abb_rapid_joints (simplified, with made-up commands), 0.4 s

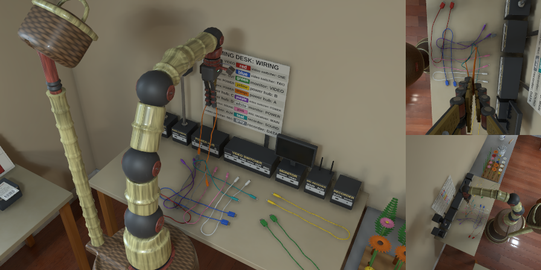R joints -7 7 13 78 0 81 -88, 592 69 1340, 0 0 -100, 100 8 0, 3. Torso joints 294. Base. Camera -595 -626 2271, 66 41 -63, 52 -85 -1
MoveAbsJ [-7.0,7.1,13.5,78.1,-0.2,81.2,-87.8], v10, fine, tool0;
g_MoveTo 3.2;
Set_torso [293.7];
Set_base [0.0,0.0,0.0];

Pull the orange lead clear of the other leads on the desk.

MoveAbsJ [-7.2,7.7,11.5,75.2,-0.2,85.5,-87.1], v100, fine, tool0;
g_MoveTo 0.0;
